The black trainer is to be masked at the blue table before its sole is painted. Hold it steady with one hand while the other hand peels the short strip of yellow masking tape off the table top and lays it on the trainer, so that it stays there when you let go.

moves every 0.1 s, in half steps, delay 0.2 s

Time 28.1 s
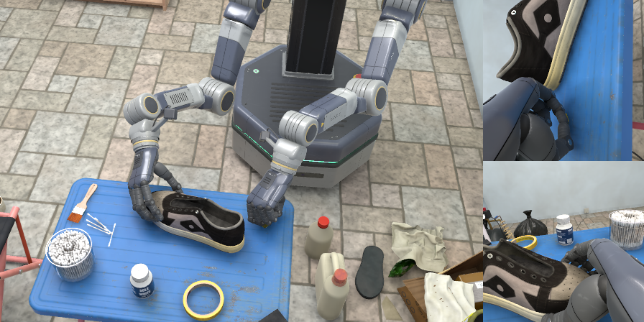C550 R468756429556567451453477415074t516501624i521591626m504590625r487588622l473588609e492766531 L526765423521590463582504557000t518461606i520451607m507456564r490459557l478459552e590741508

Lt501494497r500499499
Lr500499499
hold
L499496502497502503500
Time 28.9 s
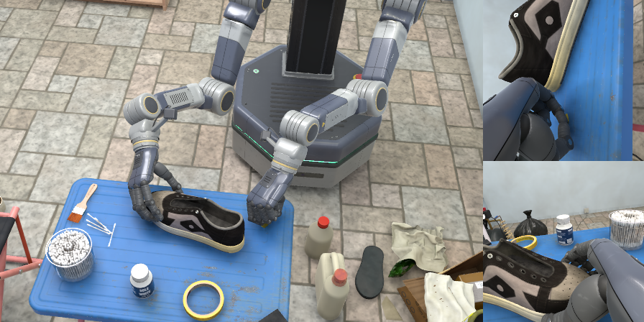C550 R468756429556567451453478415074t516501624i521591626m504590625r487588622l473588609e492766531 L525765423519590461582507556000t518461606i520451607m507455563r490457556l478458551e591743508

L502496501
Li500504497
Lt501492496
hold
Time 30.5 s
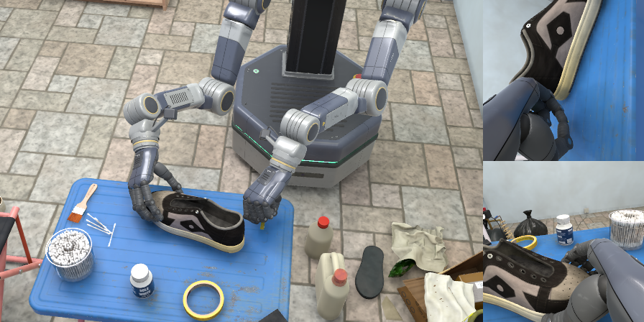C550 R468756429556567451453477415074t516501624i521590626m504590625r487588622l473588609e492766531 L522762422514590458583512554000t517460606i519450607m507455563r490457556l478458551e590742508

L499496502
L497494501t501497498
L499494502t501498499i500502499m500501502r500500501l500501501
Lm500501503r500501502l500501502
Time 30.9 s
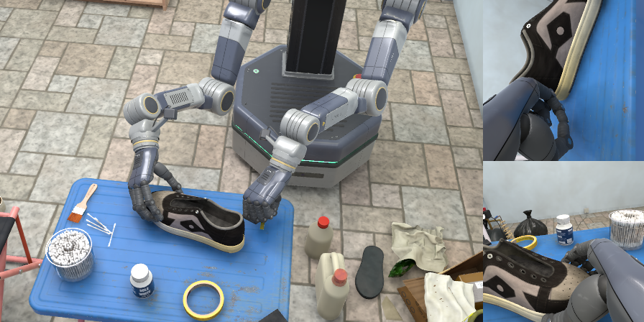C550 R468756429556567451453478415074t515501624i521591626m504590625r487588622l473588609e492766531 L522762422514590458583512554000t517460606i520450607m507455564r490457557l479458552e590742508

Lt501496498i500503498
Lm499500500r499500500l501500500
Li501505497m500500499r500499499
Li501503498l500500499
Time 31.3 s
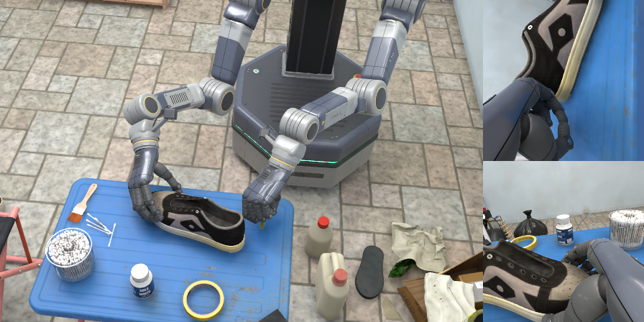C550 R468756429556567451453478415074t515501624i521590626m504590625r487588622l473588609e492766531 L522761422514590458583512554000t518461606i520450607m507456566r490458559l478459553e590741508

L501498503500502500500m500500499
L501498504498504499500r500500499
L503498505498508499500
L503500505498510499500
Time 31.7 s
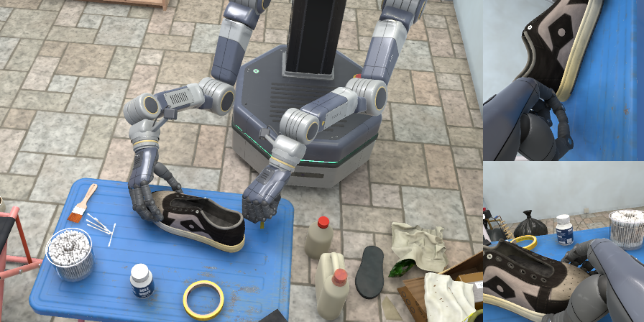C550 R468756429556567451453478415074t515501624i521590626m504590625r487588622l473588609e492766531 L522761422514590458584512553000t518460606i520450607m507456565r490457558l478459553e590741508

L504500506496510499500
L504500506496510501500t500498499i499502499
L504500506496512501500m500500501r500500501l501500501
L502500507496514499500i500501499m500500502r500501502l501500502
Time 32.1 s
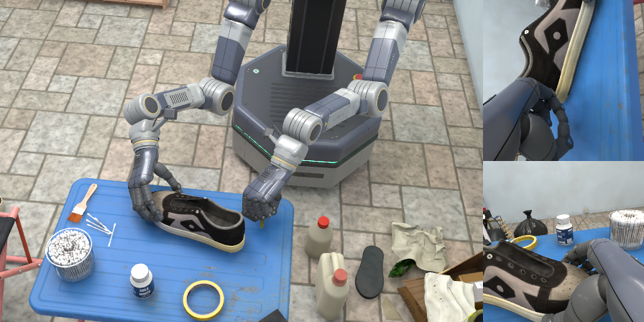C550 R468756429556567451453478415074t515501624i521590626m504590625r487588622l473588609e492766531 L522761423511589455587513547000t518460606i520450607m506456565r490458557l478459552e591743508

L502500507494514498500t501497498i501503498
L504498508494514498500t501496498l501500500
Rt503515500i500493500m500497500 L504500508496516499500i501506497m500500499r500499499l500500499
L503500509496516499500
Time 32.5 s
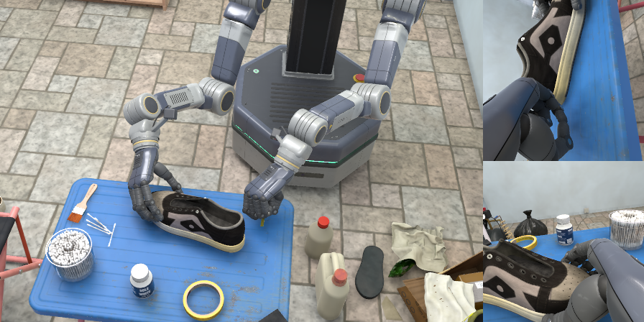C550 R468756429556567451453478415074t515501624i521590626m504590625r487588622l473588609e492766531 L522762424507587451592514538000t517460606i520449607m506456566r490458559l479459554e594746508

L503500509494516498500i500503499r499499498l500500499
L504500508494516498500m500499499
L504502508496514499500
L504500508496514499500
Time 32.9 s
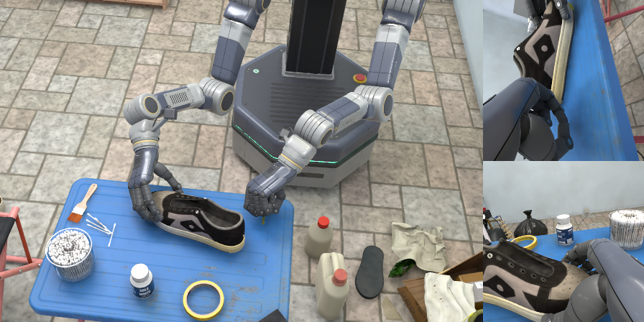C550 R468756429556567451453478415074t516501624i521591625m504590625r487588622l473588609e492766531 L522762425502585447596513526000t517461606i520450607m506456565r490458558l479459553e596748509

L504500508496514499500
L504500506496514499500
L503500505496512499500
L503500505496510499500
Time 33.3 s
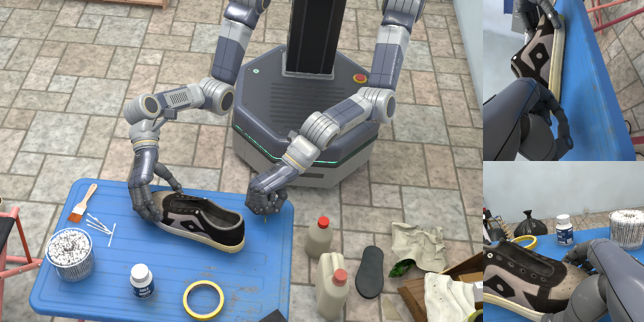C550 R468756429556567451453478415074t516501624i521591625m504590625r487588622l473588609e492766531 L523762427498583444598513515000t517461606i519450608m506455565r490458557l478459553e598750509

L502500507496510499500
L502500507498510499500
L503498503498508499500
Rt501515500
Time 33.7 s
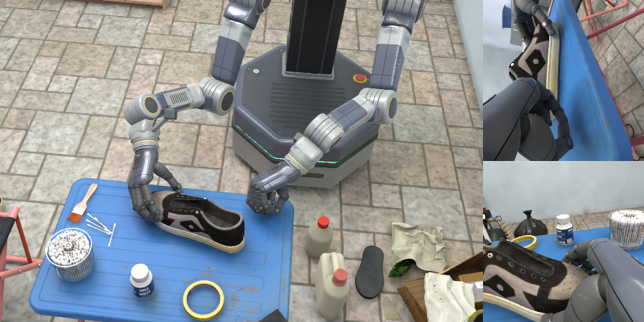C550 R468756429556567451453478415074t516501624i521591625m504590625r487588622l473588609e492766531 L523763428493581442599512505000t517461606i519450608m506455565r490458557l478459553e600751509

L502498501
L501498503
hold
hold
L503498499
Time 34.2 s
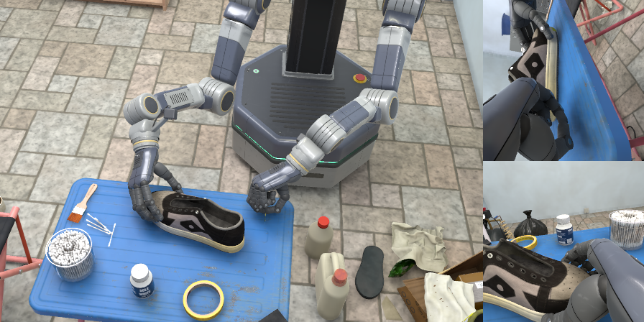C550 R468756429556567451453478415074t516501624i521591625m504590625r487588622l473588609e492766531 L523763428492581442599511502000t517461606i519450608m506455565r490458557l478459553e600751509

L501496498503500499500
L501496496
L501496496502498501500
L503496497502498501500
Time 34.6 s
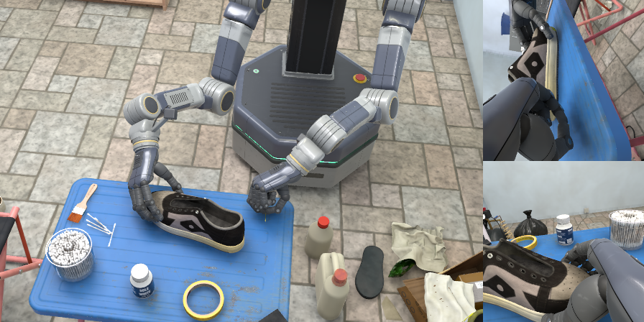C550 R468756429556567451453478415074t516501624i521591625m504590625r487588622l473588609e492766531 L523763427492582443599511502000t517461606i519450608m506455565r490458557l478459553e600750509

L501496496503500499500
L501496496504500499500
L501494496504498499500
L503496497
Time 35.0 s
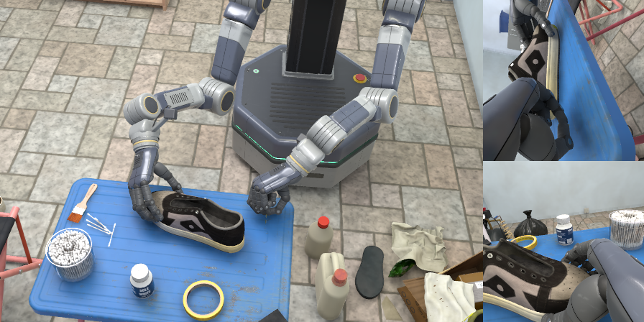C550 R468756429556567451453478415074t516501624i521591625m504590625r487588622l473588609e492766531 L523762426493583444599510503000t517461606i519450608m506455565r490458557l478459553e599749508

L501496496503500499500
L502496494
L501496496503500499500
L503496499
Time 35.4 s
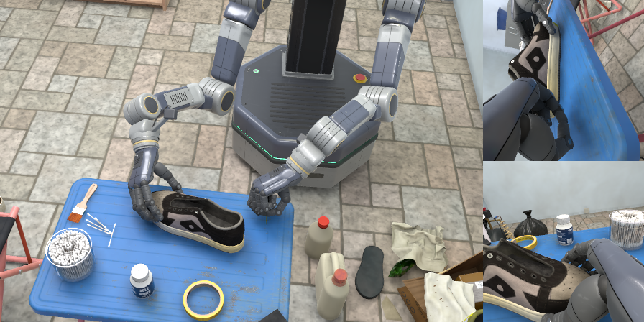C550 R468756429556567451453478415074t516501624i521591625m504590625r487588622l473588609e492766531 L524762425494584447599509504000t517461606i519450608m506455565r490458557l478459553e598746507

L503496499502498501500
hold
L502498501500500500500
hold
